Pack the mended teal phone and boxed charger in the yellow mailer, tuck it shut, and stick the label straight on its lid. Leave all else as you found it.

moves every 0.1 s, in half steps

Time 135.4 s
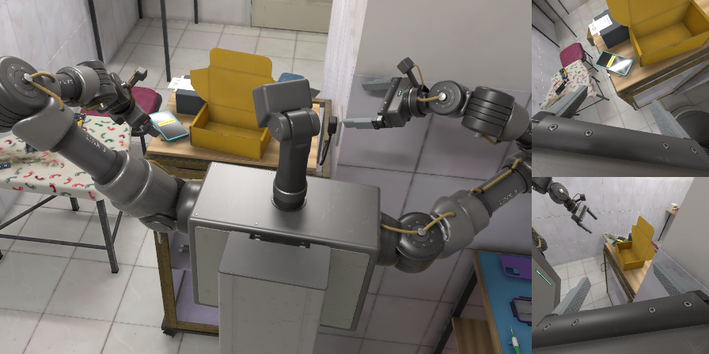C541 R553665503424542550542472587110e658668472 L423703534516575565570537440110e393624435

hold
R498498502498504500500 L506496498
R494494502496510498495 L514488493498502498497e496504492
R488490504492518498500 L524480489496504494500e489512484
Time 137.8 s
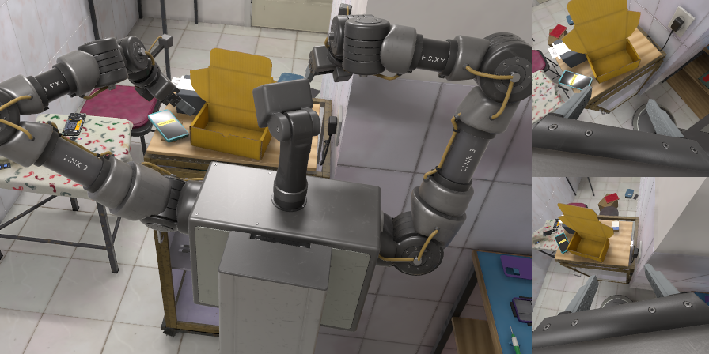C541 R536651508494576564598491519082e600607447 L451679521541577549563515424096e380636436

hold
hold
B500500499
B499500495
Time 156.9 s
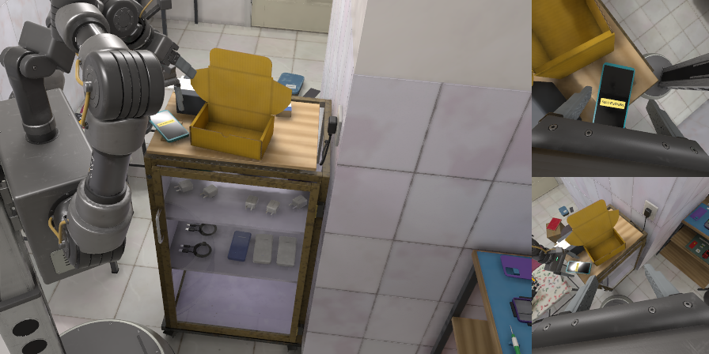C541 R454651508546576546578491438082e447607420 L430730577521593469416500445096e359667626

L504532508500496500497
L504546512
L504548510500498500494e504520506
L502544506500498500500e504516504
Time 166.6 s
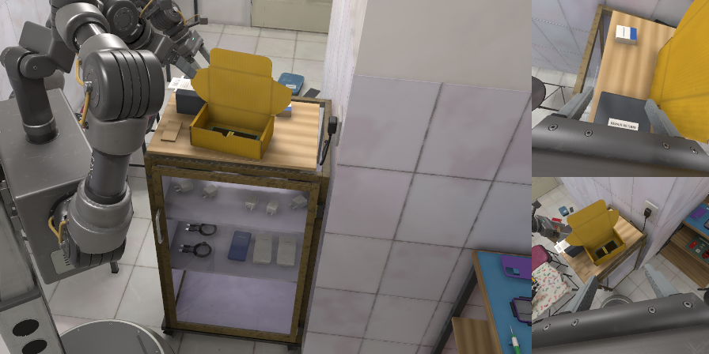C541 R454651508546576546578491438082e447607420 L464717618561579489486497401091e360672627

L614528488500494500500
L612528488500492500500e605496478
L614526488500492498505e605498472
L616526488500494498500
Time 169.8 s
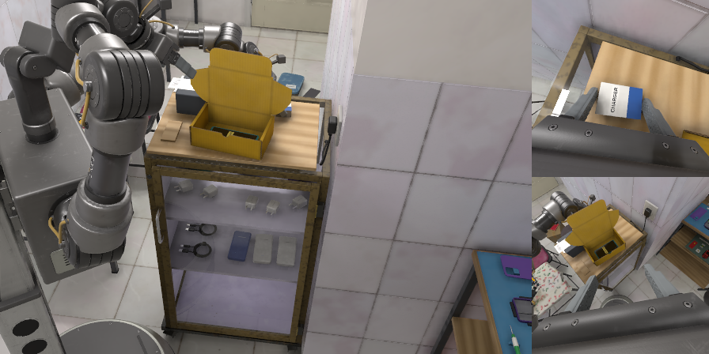C541 R453651508546576546578491438082e447607420 L522742612562579496495498400078e417682606

hold
L500500498500500500495
hold
L500498500500500500495
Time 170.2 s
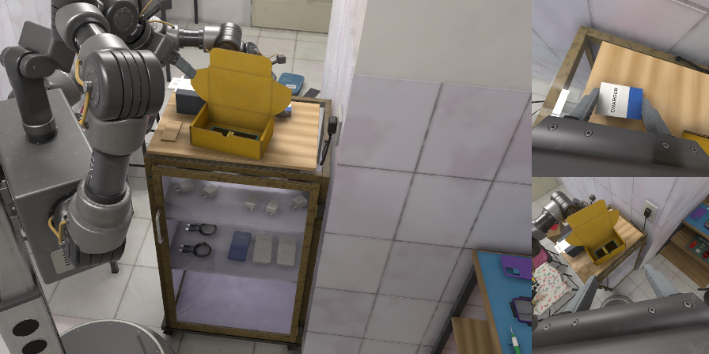C541 R453651508546576546578491438082e447607420 L522742611562579496495498400071e417682606

hold
L500498500500500500495
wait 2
L494482500
L484466503
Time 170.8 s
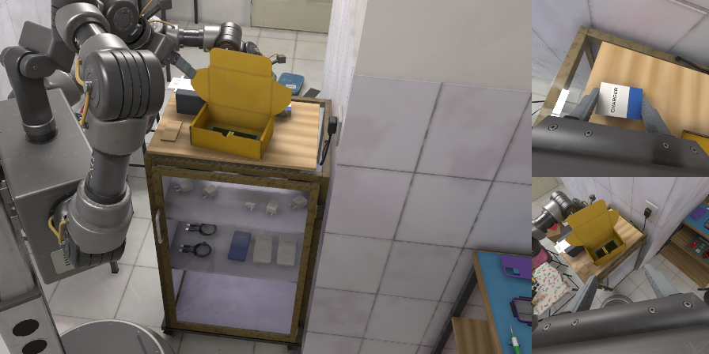C541 R454651508546576546578491438082e447607420 L521741611562579496495498400070e417681606

L458452506
L428452507500502502500
L406456510500504500500
L396464512500506500500
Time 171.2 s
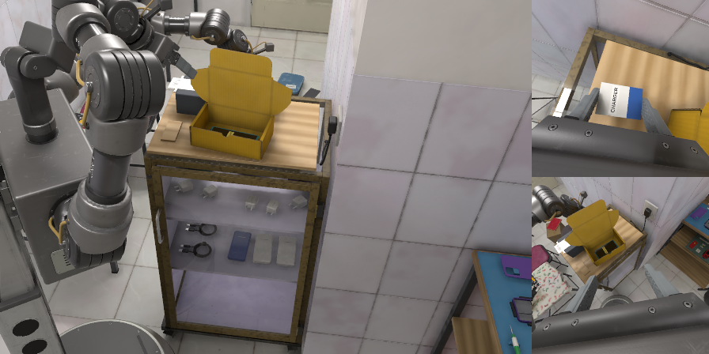C541 R454651508545576546578491438082e447607420 L512732612561579496494499400070e404675614

L392468512500506500500
L394468510500506502500e397478540
L392470508500506502500
L392468508500506502500
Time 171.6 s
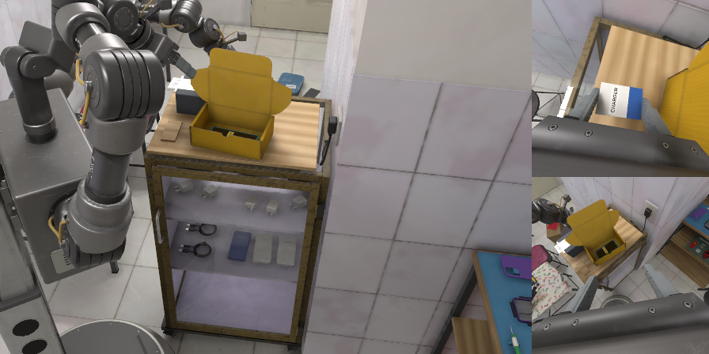C541 R454651508545576546578491438082e447607420 L488725615561579494490500400070e383672623

L392468510498506502500
L392466512498506500500
L394468512500506500500
L394468510500506502500
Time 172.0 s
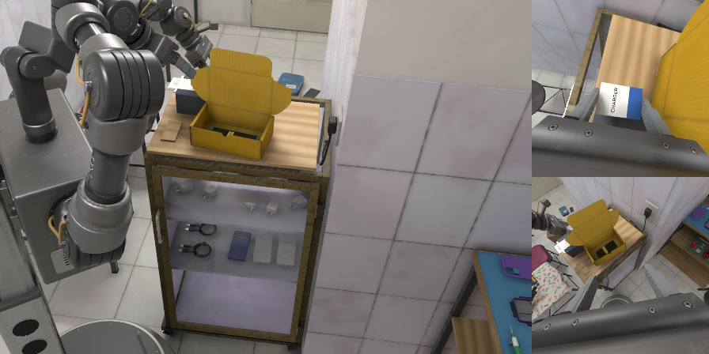C541 R453651508545576546578491438082e447607420 L466719618561578491487499401070e363672627

L394470502500506502500
L396470492500506502500e406506500
L405480466500506500500e416508495
L422488437500508500500
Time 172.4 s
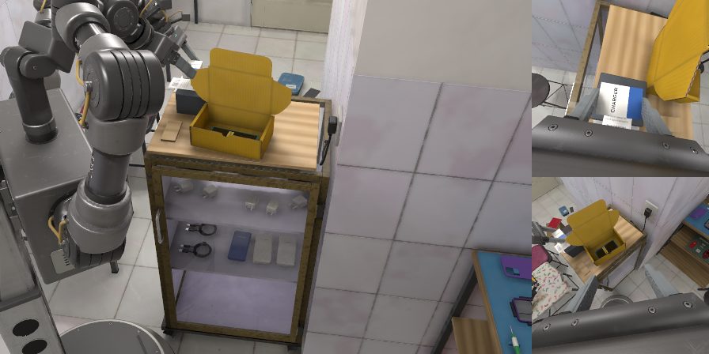C541 R453651508546576546578491438082e447607420 L446713616561579489483500401070e344673627

L443500410500508502500
L460506397500506502500
L472512389500506502500
L482512391498506500500
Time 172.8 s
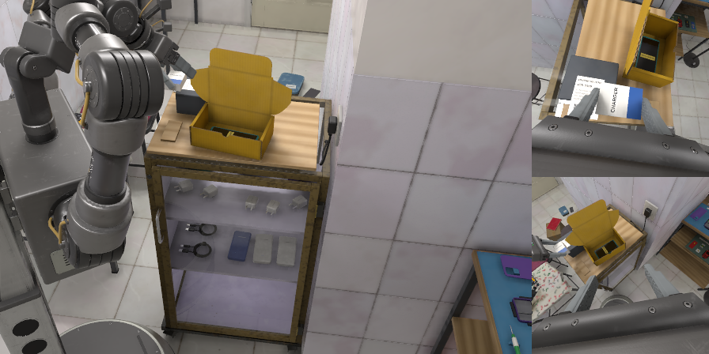C541 R454651508546576546578491438082e447607420 L436714597560579488479501402070e339674627

L508512396498506500500e546464494
L538510404498506500500
L571510425
L596508444500504502500
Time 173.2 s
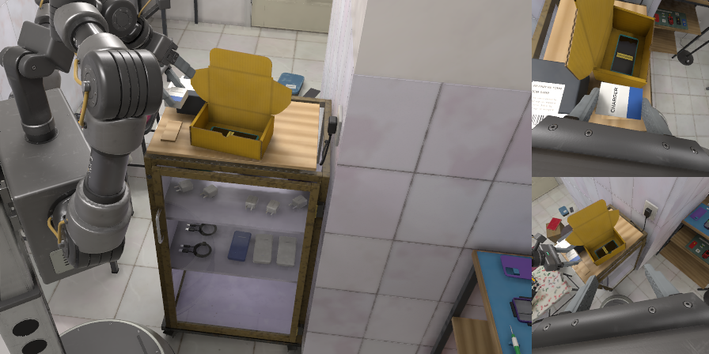C541 R453651508546576546578491438082e447607420 L442716578560579485476500403070e353666626

L607506460
L605506464
L601510470500502498500e601488474
L599516476e593496474
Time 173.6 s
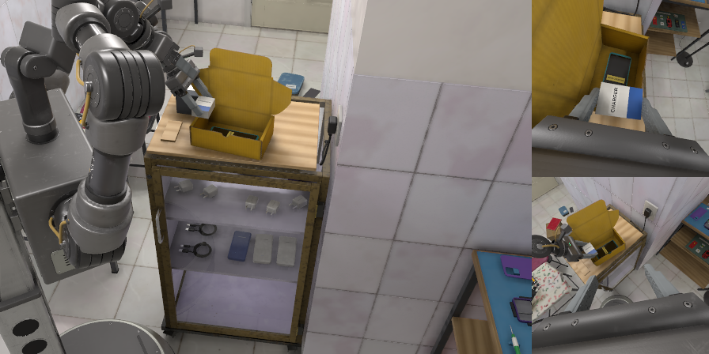C541 R454651508546576546578491438082e447607420 L461717571558580484474500403070e376661621

L597524484e585508477
L592530490e577516479
L574528497
L552520500
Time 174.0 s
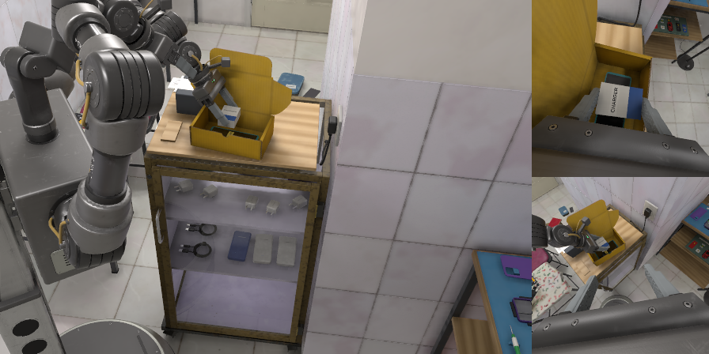C541 R454651508546576546578491438082e447607420 L481723568559580484474500404070e392664616

L526510501
hold
hold
L500500500
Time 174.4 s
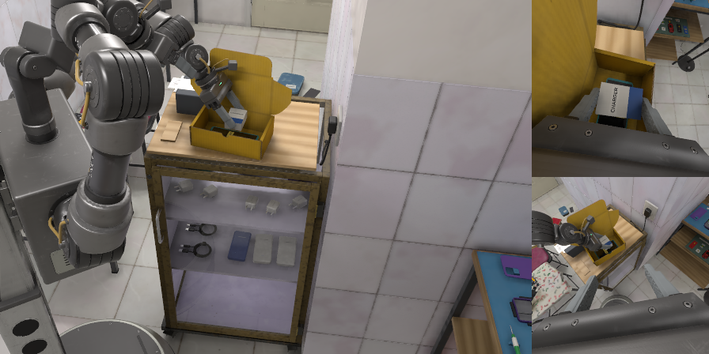C541 R453651508546576546578491438082e447607420 L485724568559579484474500404070e395665616

hold
hold
L500498500
L502506500
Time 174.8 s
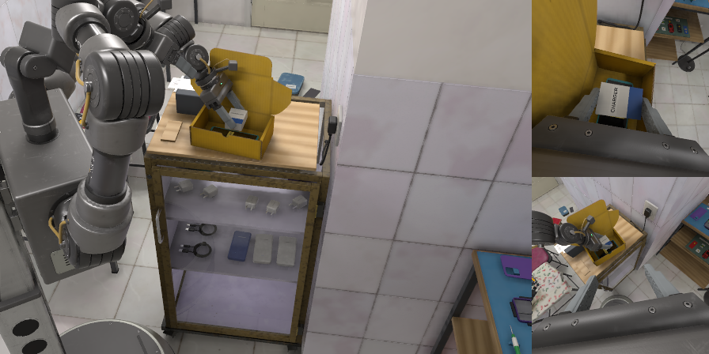C541 R454651508546576546578491438082e447607420 L485725568559579484474500404070e395665616

L504522500
L508542500
L510558498498500498500
L510558500
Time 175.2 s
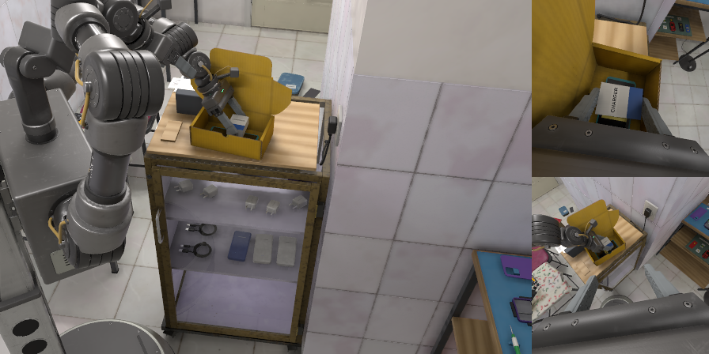C541 R454651508546576546578491438082e447607420 L486732568559579484474500404070e397670616

L504546500
L500524500500500500512
L498510498
hold
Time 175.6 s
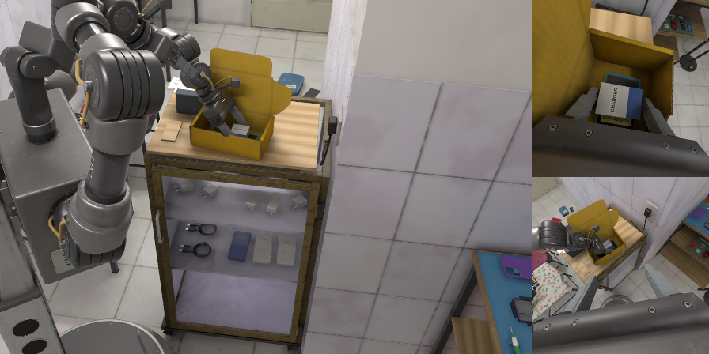C541 R454651508546576546578491438082e447607420 L487738568560579484474500404077e398674617

hold
hold
hold
hold
R510508508500496500497 L498486500
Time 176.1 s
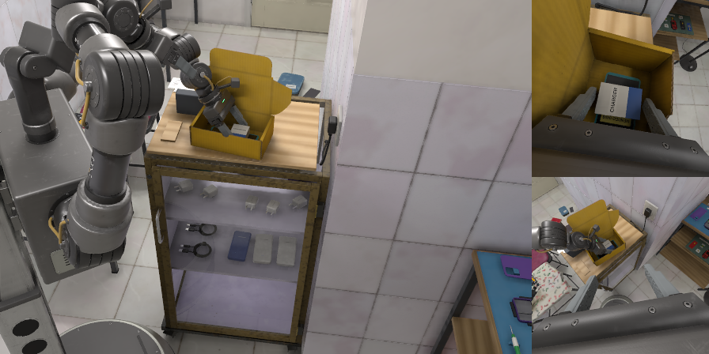C541 R454651508546576546578491438082e447607420 L487738568559579484474500404082e398674617

R525520519500488502496 L494470500
R545534536498480502500 L490450500e486462495
R560546550498472504500 L486438499500498502492
R570554559498468504500 L474432491
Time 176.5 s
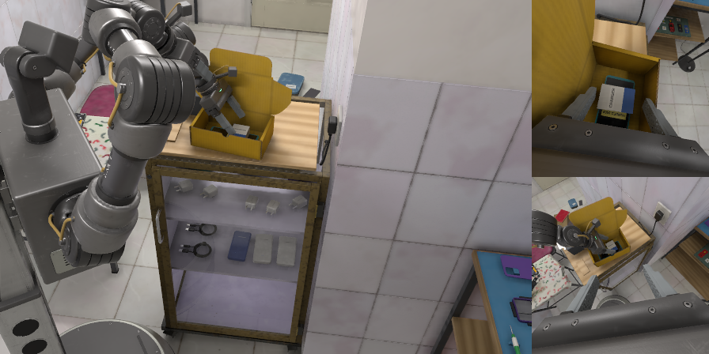C541 R463658516537578551586492450078e458611423 L484728567559579484474500403079e395668616

R574558561498466504496 L459436482502500504480
R574558561498466504500 L443442472502500508500
R572558559498466504500e575552527 L435446470502498512487
R572558561498466504500 L427446475505498516500
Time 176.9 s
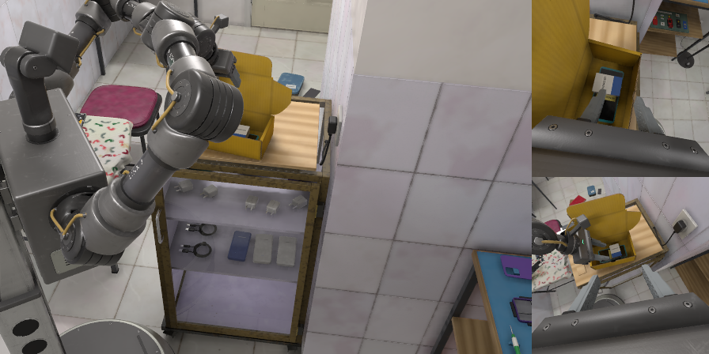C541 R478670528522580556596494472074e475621428 L473716563555582486475500403050e390658614

R574558561498466502496 L425444483505498520490
R574558561498466502500 L426444499505498524500e463438477
R572558561498466504500 L429444517505498528492
R572558561498466504500 L433444539507498530500e459444476
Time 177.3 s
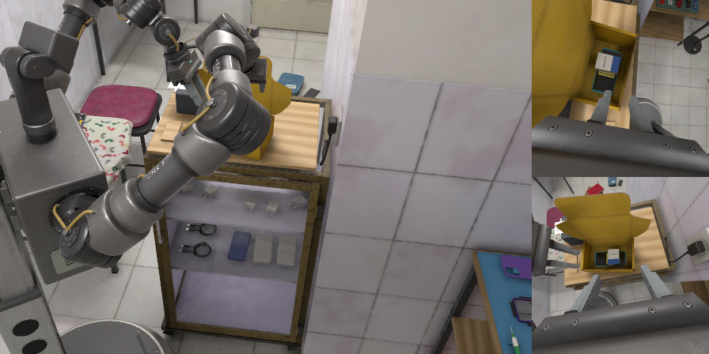C541 R493682541506581558600496496070e487632436 L458705563541591490477500403032e383646610

R574558561500466504496 L444448554505498530494e457442472
R572556559500466502500 L456456566505498528500e457440466
R574558559498466504500 L465462573505498526497e462442459
R568554561498468502500 L477474577505498520500e474452461
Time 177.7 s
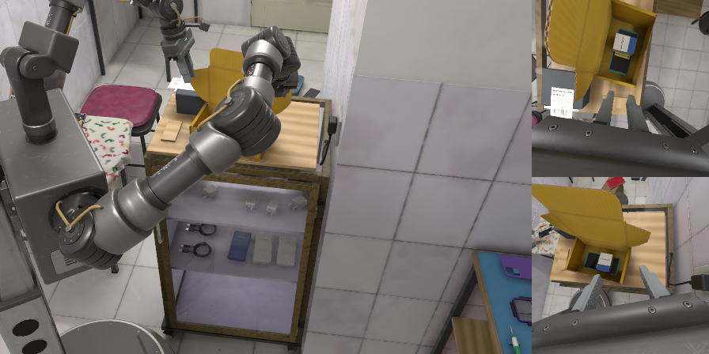C541 R507693552489582556598499519066e493643450 L450696577524597494478499402023e374635604

R562550564498474502500 L485482581505498516500e487466468
R553544570500480502500 L495492578504498512500e501482482
R541536572500488502497 L501500568502498508500e510496494
R526524563500494500500 L506506554
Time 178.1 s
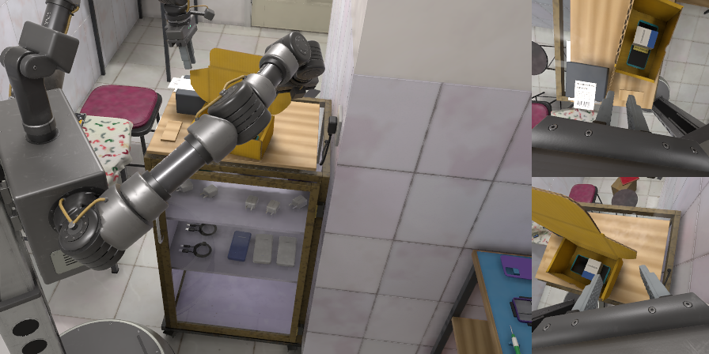C541 R517702566481582554595501532066e489653472 L449695591517598495479499402023e373630600

R514514548 L505508538
R507504526 L503506520
R502500508 L502502506502500500500
hold
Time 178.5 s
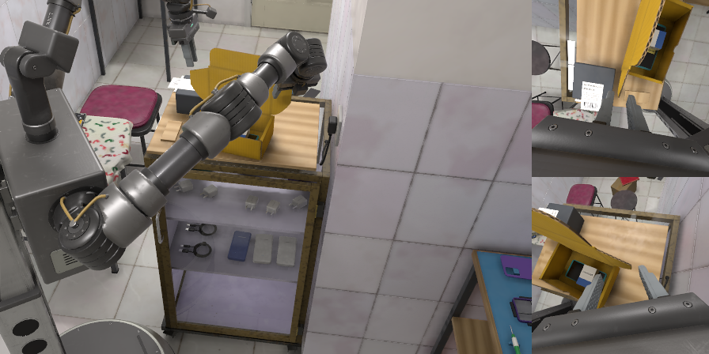C541 R519703571481582554595501532063e484659482 L450696596517598496479499402023e374631601

hold
hold
hold
hold
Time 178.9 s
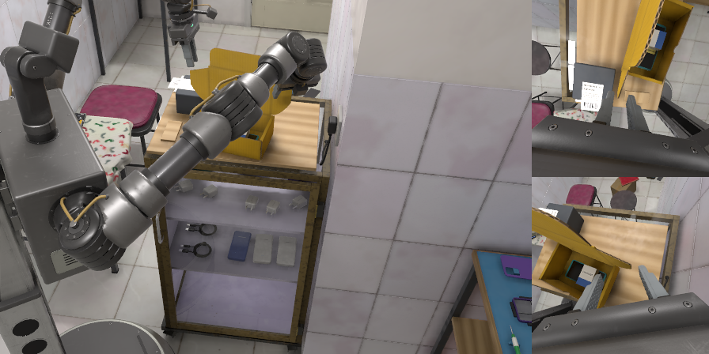C541 R519703571481582554595501532063e484659482 L450696596517598496479500402023e375631601

hold
hold
hold
hold
R496510508500500500503 L502512500
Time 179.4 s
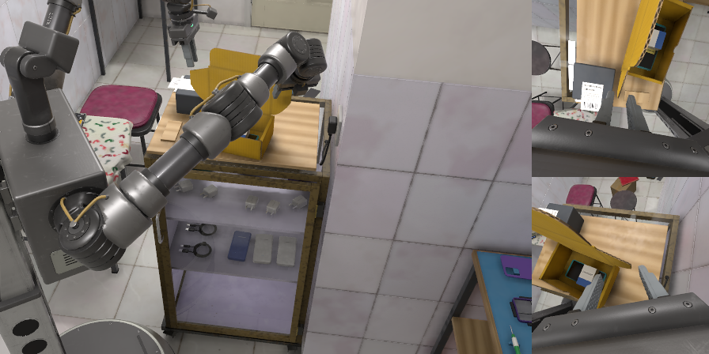C541 R519703571481582554595501532063e484659482 L450696595517598496479500402023e375631601

R491522516502500500507 L504526498
R487536525 L506540498
R485540529 L508546500
R483536525 L506544498
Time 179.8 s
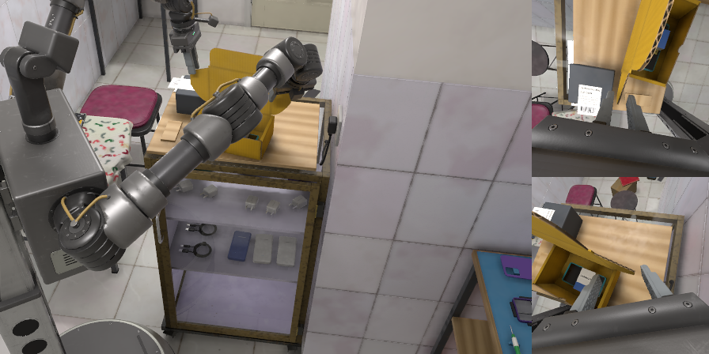C541 R517709575481582554595500532070e484662484 L451703595517598496479500402023e376635604

R481528517 L504534498
L502518498
R496502498 L502504498
hold
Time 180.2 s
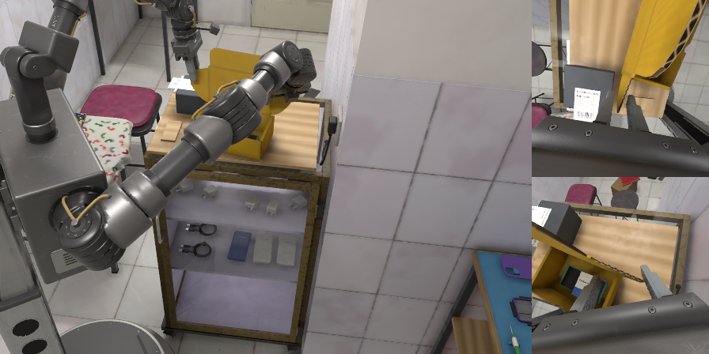C541 R514713577481582554595500532070e484664484 L452708595517598496479500402023e377637606

R500500500 L500500498500500500477
L500500500
hold
hold
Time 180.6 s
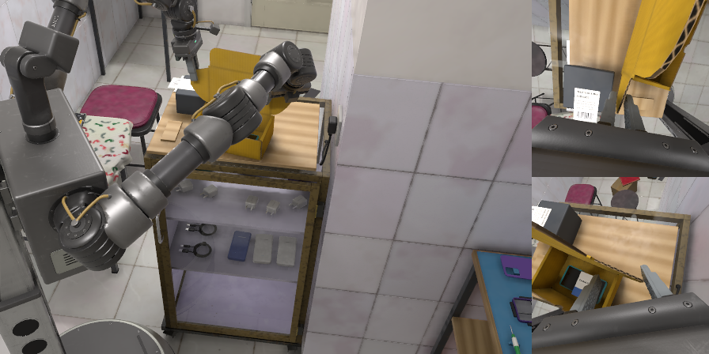C541 R514713578481582554595500532070e484664485 L452708595517598496479500402008e377637606

hold
hold
R500500498
R498500494 L498500494500494500500
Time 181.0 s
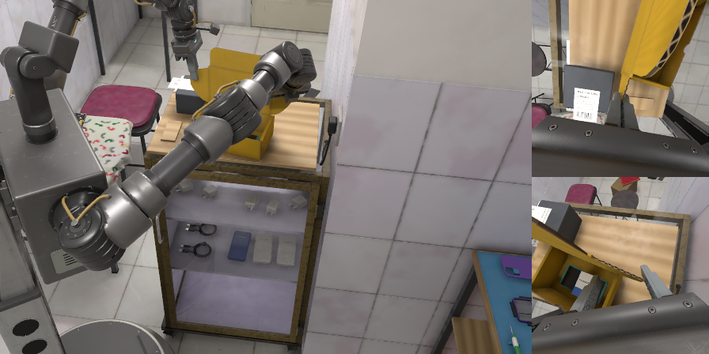C541 R514713577481582554595500532070e484664484 L452708595517598496479500402002e377637606

R494500490 L498500490502484500500
R491500484502500498500 L497500486502476500500
R491498482 L497500484502470500500
R491498480502498500500 L499500484502466500500
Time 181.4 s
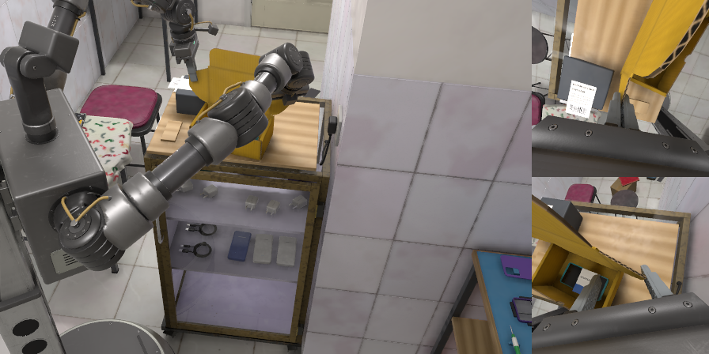C541 R513713574482582555595499532070e488661479 L451708592518598501497501400002e377637605

R489500480502498500500 L501500484502462500500e510490488
R485500481 L501500484502462500500e511488486
R485500481504500500497 L501500484502462500500
R487500484 L503500484502462500500
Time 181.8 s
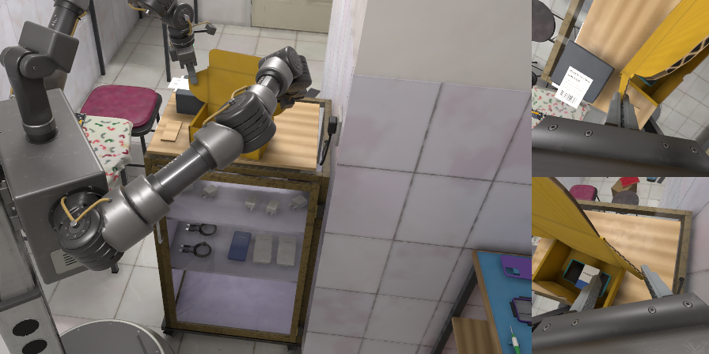C541 R511713570483580557595498532068e492659472 L451708589518598507523503403002e379635603

R492500488 L505500484502462500500
R494502490504498498487 L505500484502462498500e517482475
R494502490504498498476 L505500484504462498500e515474465
R490502490506498500500 L507502482504462498500e519476465
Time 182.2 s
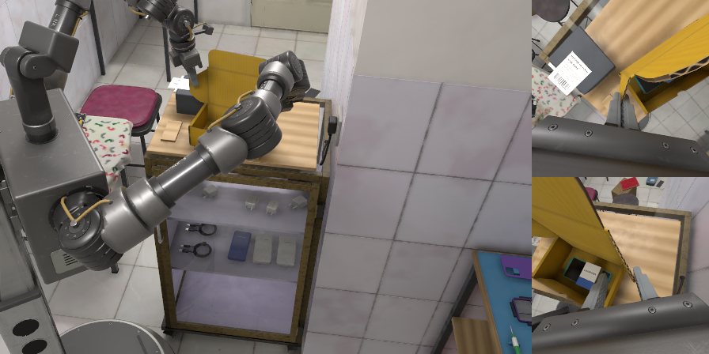C541 R510713568483579558595497532045e495659467 L452708586517598513548504412002e382632599

R492502492504500500488 L509502484504462498500
R494502494504506500500 L509502486504462496500
R494502498504512500488 L509502486504462496500
R494502498506522500500 L509502486504462496500
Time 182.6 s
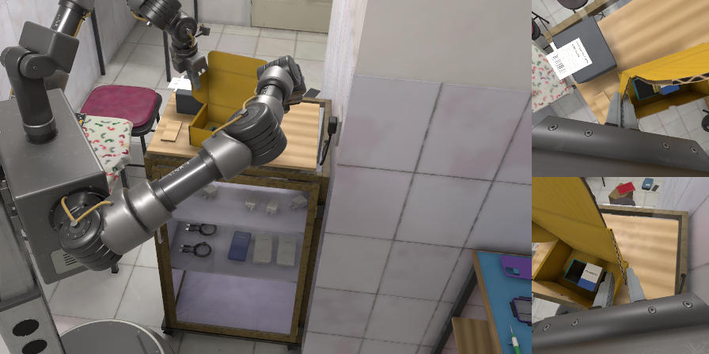C541 R509714567486577562596496527022e497659463 L454709583515597520570504428002e387630594

R494502498506534502489 L509502486504462496500e527486467
R494504496508540502500 L511502486506462496500e529486463
R494504496510540502496 L511504486508462494500e531488463
R492506496512538504500 L511504486508460492500e528482455
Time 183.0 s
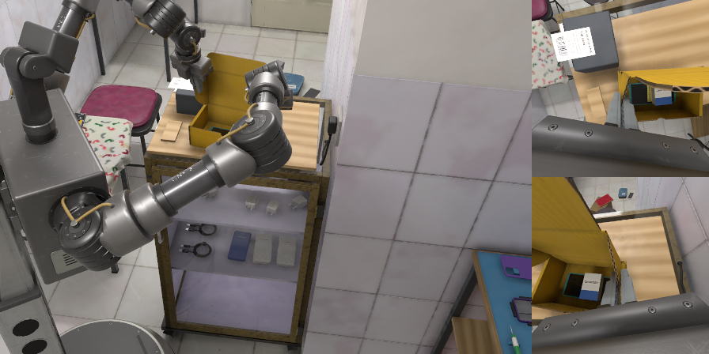C541 R508714567501574567600496503005e500660457 L455709581513595527585504447002e392628588

R490504496512538504495 L512504488508460492500e526480451
R486506497510538504500 L512504488508462492500
R486506499510538504500 L512504490510464492500
R486506499512534504500 L510506490510466490500
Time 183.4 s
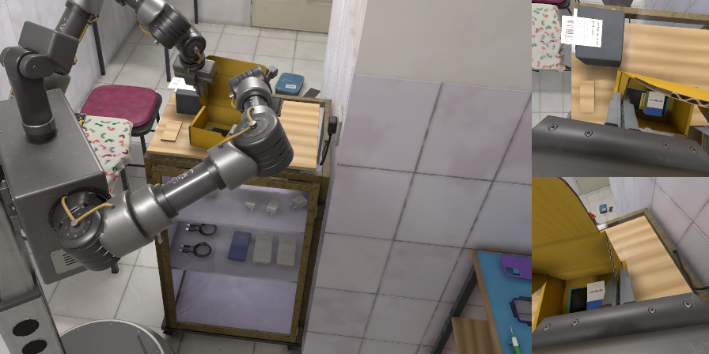C541 R505715566520568571596500473002e501661456 L458710578510593536597500474002e398625579

R488508498516530503500 L510508490514468489500e528492453
R490512496520524501500 L506510488520476489500e526486437
R492514492526516499500 L503514484526484489500e529488433
R494518490528506497500 L499516484530492491500e536496437
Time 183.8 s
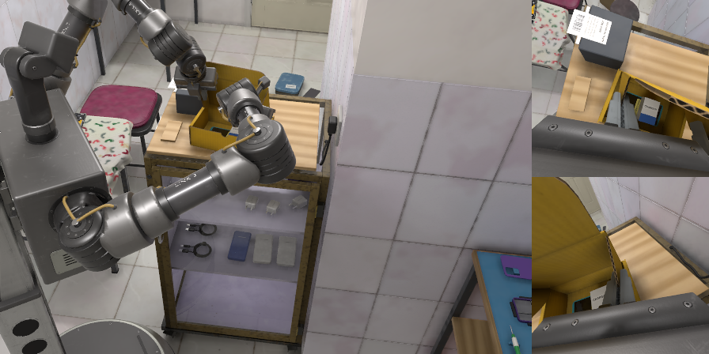C541 R503717565531555578591505459002e503664455 L459713576511586550599494489002e403624569

R498520490528498493500 L497518484532500493500e538500437
R500520490528492491500 L493520486532508497500e537504433
R502520490526488487500 L491520486532512499500e533502421
R502520490521486485500 L492518488530514503500e529500415
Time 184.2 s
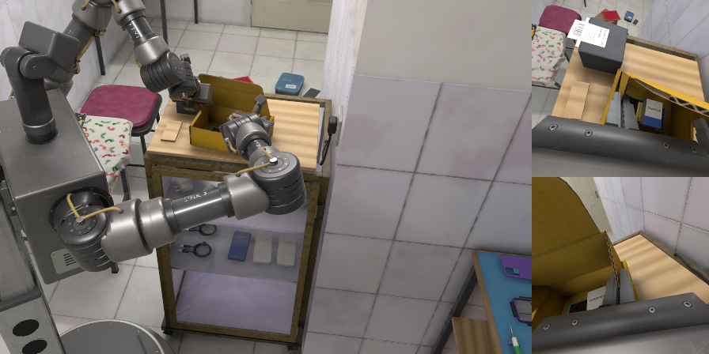C541 R503721563530535588594505466002e510677447 L457717573516573567598494482002e410624555

R504518492517486485500 L492516492526514505512e525504423
R504512494510490492500 L494510496516510503500
hold
hold
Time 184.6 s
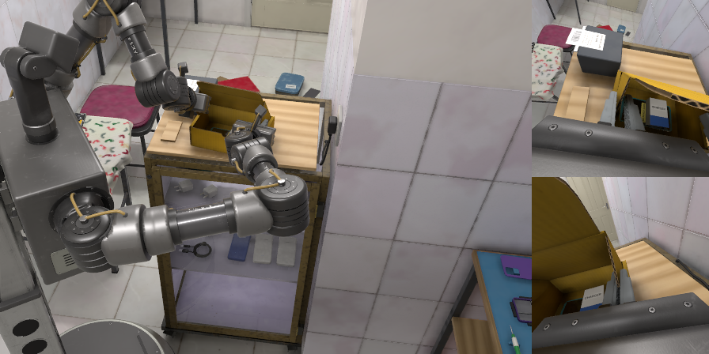C541 R504722562528527592596502471002e513686441 L457718572520566572597498476014e414624545

hold
L500500500
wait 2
R500504502498498500500
hold
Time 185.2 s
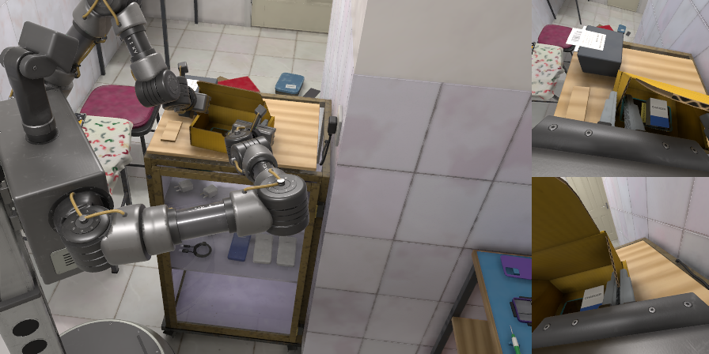C541 R504722562528527592596502471002e512686441 L457718572519566572597498476014e414624545

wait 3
L502502502
hold
L500502502
hold
hold
